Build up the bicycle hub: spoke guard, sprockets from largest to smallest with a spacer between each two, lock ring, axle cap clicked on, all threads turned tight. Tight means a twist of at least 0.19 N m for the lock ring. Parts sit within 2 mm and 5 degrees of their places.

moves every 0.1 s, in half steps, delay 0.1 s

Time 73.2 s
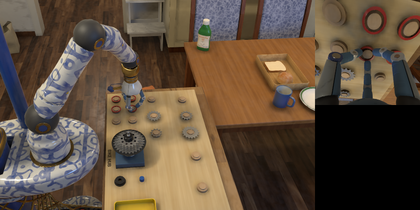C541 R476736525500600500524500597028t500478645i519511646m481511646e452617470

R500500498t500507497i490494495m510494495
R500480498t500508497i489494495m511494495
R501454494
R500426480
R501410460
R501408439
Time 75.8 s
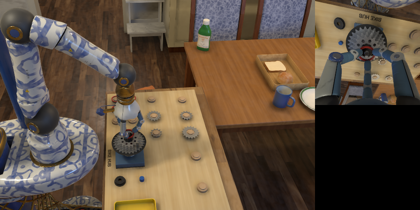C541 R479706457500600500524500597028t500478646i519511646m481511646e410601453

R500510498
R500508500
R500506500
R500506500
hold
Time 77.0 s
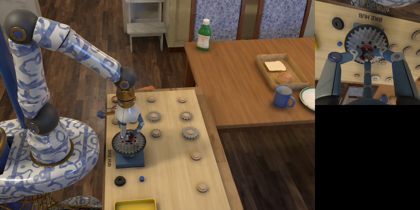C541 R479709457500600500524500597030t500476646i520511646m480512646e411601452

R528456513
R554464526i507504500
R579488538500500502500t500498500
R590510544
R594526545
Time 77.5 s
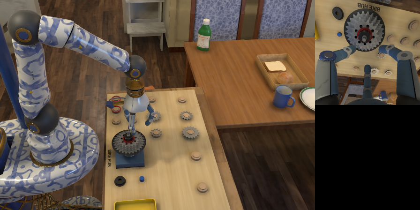C541 R489701462500600500524500597060t500462647i533519647m467519647e418602451

R592534545
R590538544e604538488
R590542544e601546493
R588546544500498498500
R586548544
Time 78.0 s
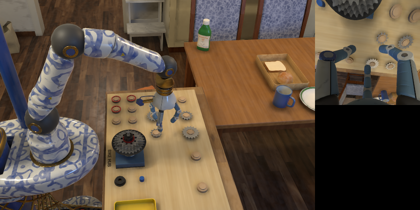C541 R513710474499600500524500597061t500462647i533519647m466519647e446611447

R586552544
R582554539
R573554535
R563552532
R543546522
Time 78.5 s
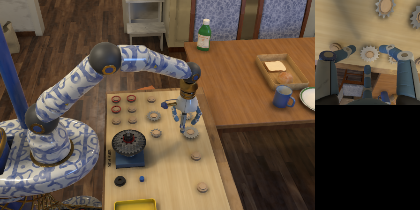C541 R534723485499600500523500597061t500462647i533519647m466519647e468627452

R524536512
R509518504
R504504501
hold
R500500500
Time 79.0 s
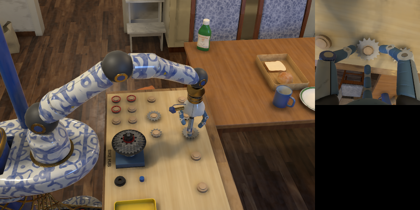C541 R541730489499600500523500597061t500462647i533519647m466519647e474635455

R500504500
R500520502
R502536502
R502530502498498500500
hold
R500504500
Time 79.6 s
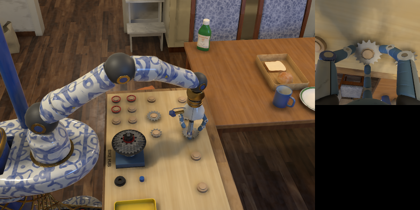C541 R541736489500600500523500597061t500462647i533519647m466519647e476637456

R500504500
R500502500
Rt500503500i498499500
Rt500505500i496498500
Rt500505500
Rt500505500i496498500
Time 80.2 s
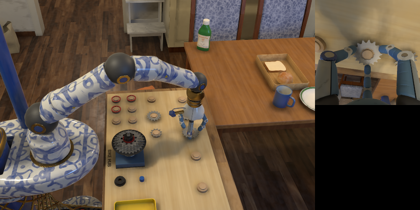C541 R541736489500600500522500597059t500464647i533519647m466520647e476637456

R500502498t500505500i496498500
Rt500505500i495498500
Rt500501500i496497500
Rt500504499i496497499m504497499
R502502500t500509497i490493497m511493497
Rt500514495i483490494m517490495
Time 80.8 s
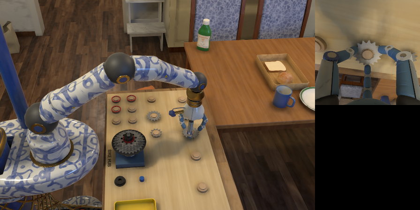C541 R541736489500600500522500597055t500467647i531518647m467519647e476637456

Rt500515495i482489494m516491495
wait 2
R498482498
R491458494
R470432485
R448420474
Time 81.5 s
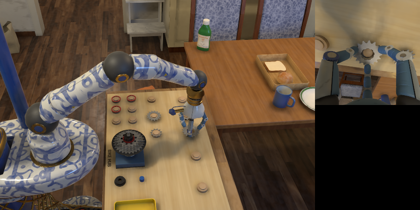C541 R540732489500600500522500597053t500468647i530518647m469518646e474635455

R431422465
R422428460502502500500
R416436457
R412442456
R411446454
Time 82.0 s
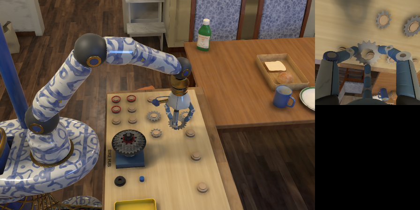C541 R523713479501600501523499597053t500468647i530519647m469518646e455616449

R409450453
R405456453
R403462452
R401468450
R401480450
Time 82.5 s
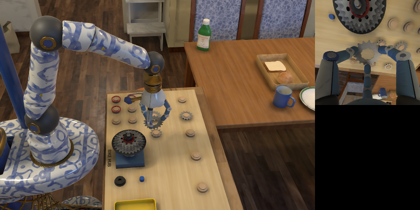C541 R499701467501600500523499597053t500468647i530519647m469518646e427603448

R412504456
R429524463
R459536479
R485536491
R498524500
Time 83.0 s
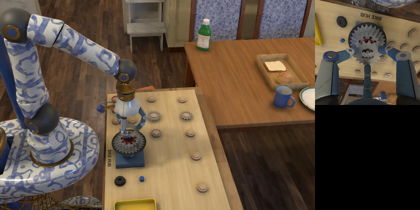C541 R479703456501600500523500597053t500468647i530519647m469518646e408601454

hold
R498500500
hold
hold
R500504500
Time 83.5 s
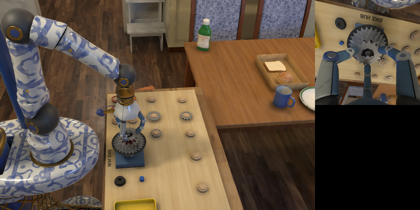C541 R479706456500600500523500597053t500468647i530519647m469518646e409601453

R500510500
R500510500
R500508500
R500508500
R500508500
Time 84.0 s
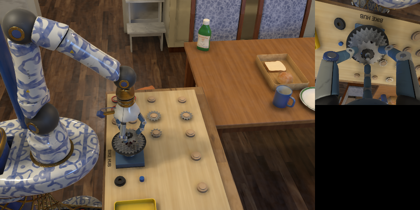C541 R479708456500600500523500597053t500468647i530519647m469518646e411601452

hold
hold
hold
R500508500
R500516500i483489493
R500514500t500510496i487492495m512493496
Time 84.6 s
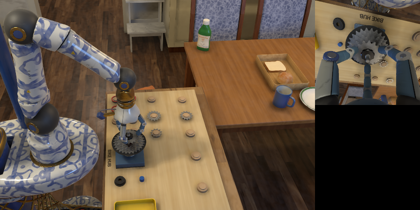C541 R479710456500600500523500597053t500468647i530519647m469518646e412601452

R500508500t500500499i496497498m504498499
Rt500494500i503500499m498501500
R498498500t500493500i504501500m497502500
R489482502t500493500
R478468512t500503500i498499500m502499500
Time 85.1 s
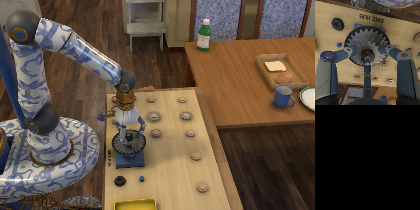C541 R479711456500600500523500597059t500462646i533519646m467519646e413601452

R463468546i496498500m505497500
R455480579t500510500m508495500
R458498598t500505500i496498500m504498500
R465514606t500504500i496497500m504498500
R473526609502502502500i496497500
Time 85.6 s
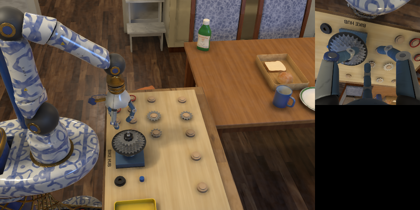C541 R469707473501600499523501597047t500470646i529517647m473516646e401601456

R475532609t500504499i495497499m506497499
R479538610t500501500i498499500m501499500
R481542608t500503499i496498499m504498499
R483546607502502500500t500499501i500500501m498501501
R484550605e621524515
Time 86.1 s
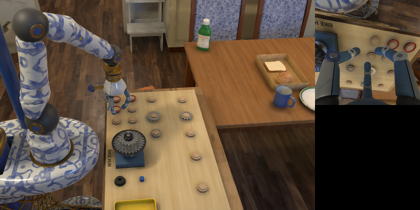C541 R462716501500600499524501597038t500473646i524514646m477514646e416602456

R485554597m498501501
R489554585t500499500i501501500
R491546561
R494536535
R497522516
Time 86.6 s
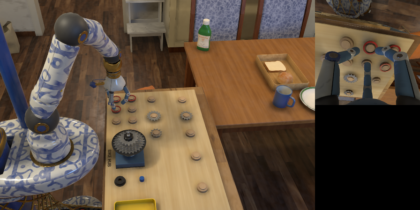C541 R459729522500600499525501597042t500471647i525515647m475515647e441609464

hold
hold
hold
R498522500
R498540498t500503500i497498500m503498500
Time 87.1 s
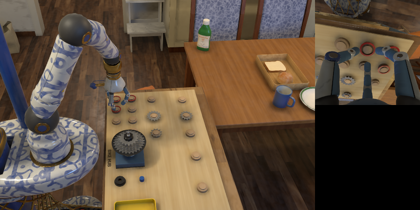C541 R459731523500600500525500597042t500471647i525515647m475515647e443611466

R498532498t500505500i495497500m505497500
Rt500505500
Rt500501500i499500500m505497500
Rt500503499i496497498m504498498
Rt500506497i492495496m507496496
Rt500506498m506496497
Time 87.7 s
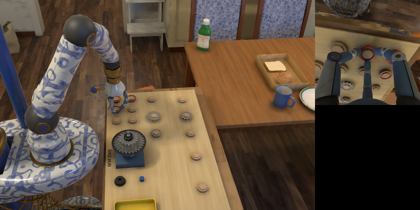C541 R458736523500600500525500597034t500474647i522513647m479512647e446613469

Rt500505499i493496498m506496498
R500502500t500504499i493496498m506496498
Rt500505498i492495497m507496497
Rt500506497i491495496m508495496
R500498500t500507497i490494495m510494495
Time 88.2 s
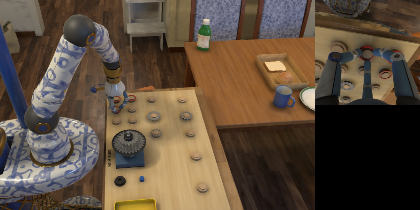C541 R458736523500600500525500597028t500478646i519511646m482511646e446613469

R500480498
R503454494
R506426479
R513408460
R519406440
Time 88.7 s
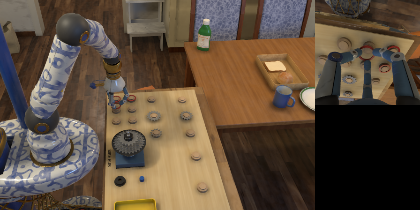C541 R459727521500600500525500597028t500477646i519511646m482511646e440609464

R521416425
R526428413
R527436407
R530446402
R530454398
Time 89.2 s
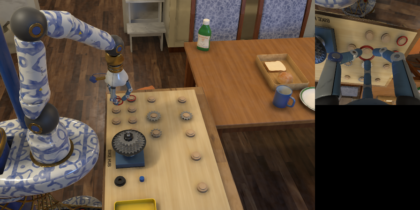C541 R465706501500600500525500597028t500477646i519511646m482511645e412601456

R533462392500498500500
R534470390
R532480388
R534494388
R530516400
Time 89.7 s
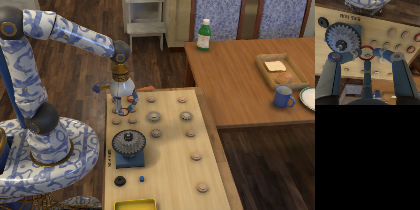C541 R474697474500600501524499597028t500477646i519511646m482511645e401601457

R524538419
R515546452
R505542481
R499524496
R498508500
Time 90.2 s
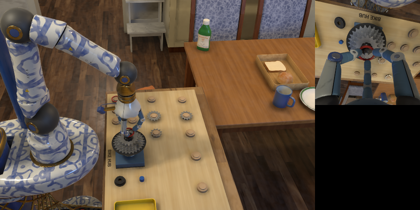C541 R480705457500600501524499597028t500477646i519511646m482511645e410601453

hold
hold
R500506500
R500510500
R500510500
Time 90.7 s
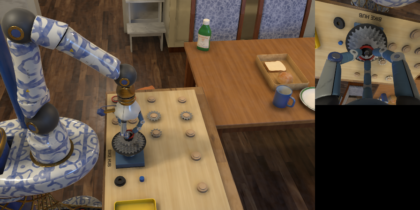C541 R479707457500600500524500597028t500477646i519511646m482511645e410601453

R500508500
R500508500
R502508500
hold
hold
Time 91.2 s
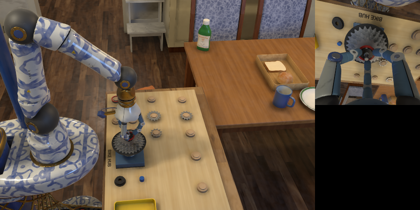C541 R480709457500600500524500597027t500477646i519512646m482511645e412601452

hold
R500500500i492494496m508495496
R500502500t500501499i498498499m501499499
Rt500495501i505502501m494503501
R500498500
R500480502t500489501i511505501m489506501
R503458509t500490501i509505501m490505501
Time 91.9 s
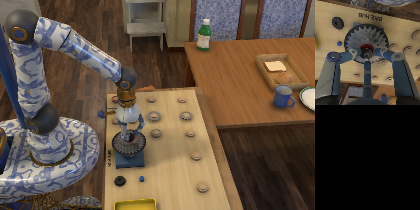C541 R480709457500600500524500597034t500474646i521513646m479512646e412601452

R514446535t500493500
R527450564
R536480586m499501500
R540512594
R542534597500498500500
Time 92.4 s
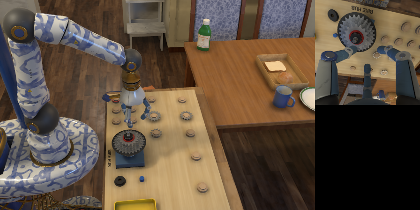C541 R484699469500600500524500597054t500465647i530517647m470517647e412601453

R540546596
R538554594e604528496
R537560590
R538566586
R534568583
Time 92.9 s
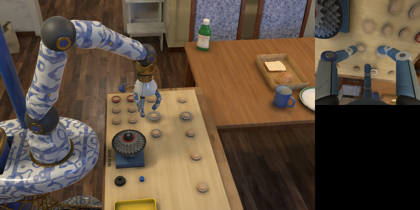C541 R494711494500600499523501597054t500465647i530517647m470518647e438607452

R530570574500498498500
R525566563
R519556542
R510542524
R503522509
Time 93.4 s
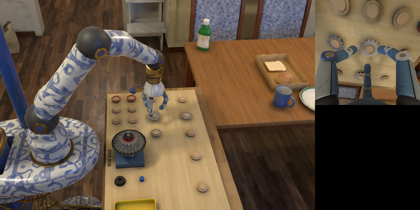C541 R501728512500600499522501597054t500465647i530517647m470518647e458619461

hold
R500500500
hold
R500504500
R500520500
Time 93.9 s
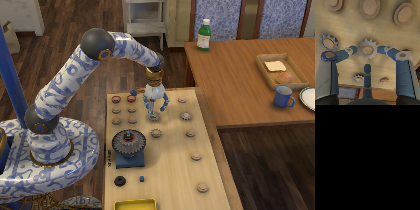C541 R502731514500600500522500597054t500465647i530517647m470518647e459620462

R500534500
R500528500
R500512498
R500504498
hold
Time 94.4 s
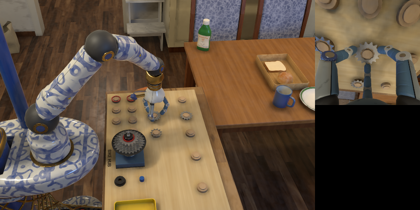C541 R502736514500600500522500597054t500465647i530518647m470518647e462622463

R500502500i501500500
Ri498498500
Ri496497500
hold
Ri496497500
Ri495497500
hold
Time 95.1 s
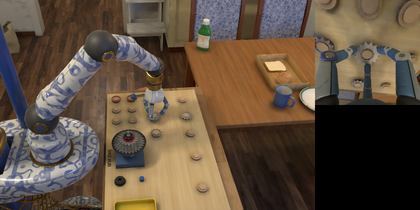C541 R501736514500600500522500597053t500464647i529517647m470518647e462622463

hold
Ri495496499
Ri495496499
R502502498
Ri495497500
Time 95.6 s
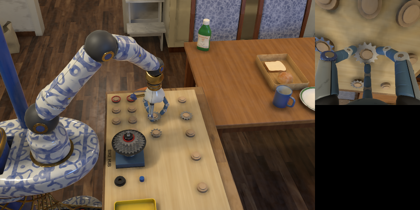C541 R501736514500600500522500597051t500464647i526515647m470518647e462622463

Ri496497500
Rt500503500i496497499m504497499
R500502498t500509498i490494496m511493497
Rt500514496i484490492m517490494
Ri483490492m516491494
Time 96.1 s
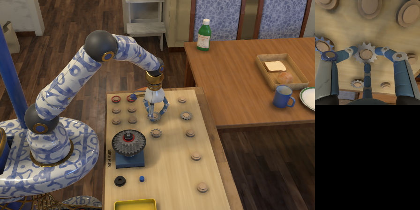C541 R501736514500600500522500597046t500467646i524514647m472516646e462622463

hold
hold
R501482496
R499462492
R492436476500498500500
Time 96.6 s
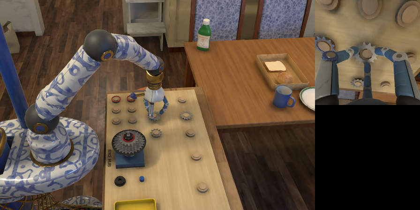C541 R502733513500600500522500597046t500467646i524514647m472516646e461622463

R481424458
R474422443
R471428432
R469434425
R465440421
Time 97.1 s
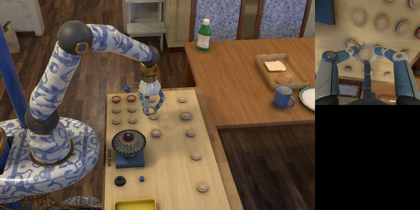C541 R496715500501600500521500598046t500467646i523514647m472516646e446610454

R464446416500498502500
R464450416
R462454414
R461460412
R459468408
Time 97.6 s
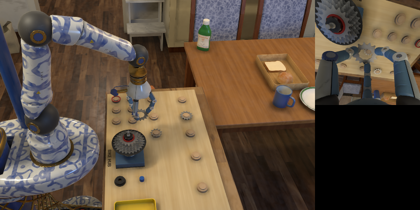C541 R487702478501600500520500598046t500467646i523514647m472516646e421602451

R461480408500498502500
R467506421
R474528441
R486538467
R494534487
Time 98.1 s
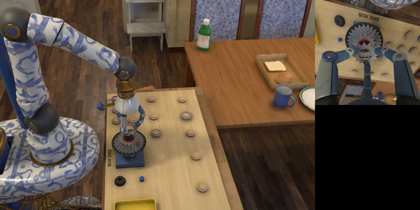C541 R479702458500600501519499598046t500467646i523514647m472516646e407601455

R500520498
hold
R500500500
hold
hold
R500506500
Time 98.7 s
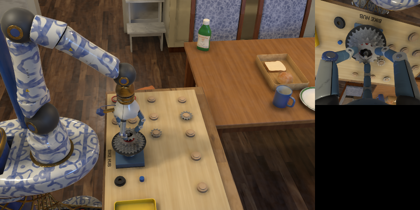C541 R479706457500600500519500598046t500467646i523514647m472516646e409601454

R500510500500498500500
R500510500
R500508500
R500508500
R500508500
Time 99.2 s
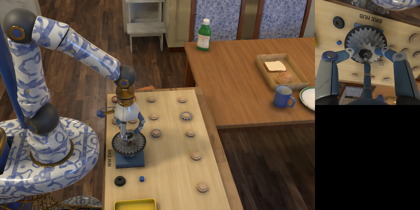C541 R479708457500600500519500598046t500467646i523514647m472516646e411601453

hold
hold
hold
R500506500t500510497i486491494m514492495
R500510500t500504499i495496497m507496498
R500508500t500498500i505502499m499501500
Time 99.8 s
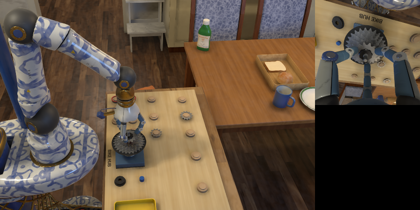C541 R479710457500600500519500598046t500467646i523514647m472516646e412601453

R498502502t500495500i509505500m496503500
R492490513t500494500i510506500m495503500
R487476528t500502501i499499501m502499501
R480470553i497498500
R478472579m504498500
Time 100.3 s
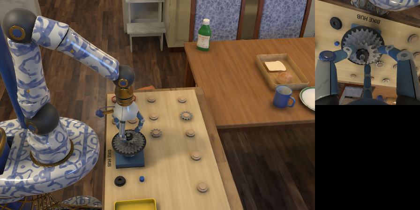C541 R477708460500600500519500598057t500463646i531518646m469518646e409601454

R479484596500502500500t500503500
R486494603t500505498i494497498m506497498
R492506604t500503499i499499500m502499500
R496514605t500504499i497498499m504498499
R498520605t500507498i492495497m508495497
